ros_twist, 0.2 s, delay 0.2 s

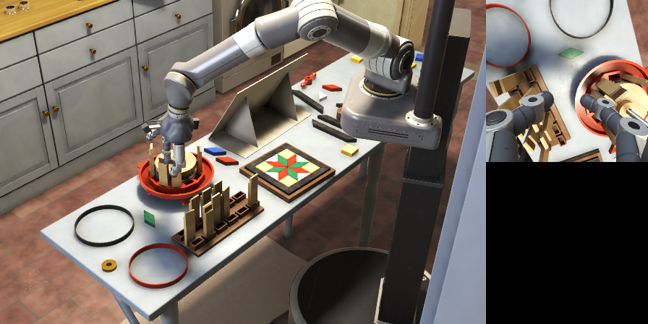R 619 337 994, 16 4 -99, 62 -79 7, 37, tips 0 -31 176, 30 124 158, 0 29 178, -30 124 158. Base. Camera -12 1821 2147, 22 -78 -58, -96 -27 1

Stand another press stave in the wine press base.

twist: {linear: {x: -0.152, y: 0.167, z: -0.043}, angular: {x: 0.12, y: -0.15, z: 0.35}}
gripper: {position: 0.037}
thumb: {thumb_x: 0.000, thumb_y: 0.000, thumb_z: 0.000}
index: {index_x: 0.000, index_y: 0.000, index_z: 0.000}
middle: {middle_x: 0.000, middle_y: 0.000, middle_z: 0.000}
ring: {ring_x: 0.000, ring_y: 0.000, ring_z: 0.000}
cmd_vel: {linear: {x: 0.000, y: 0.000}, angular: {z: 0.00}}
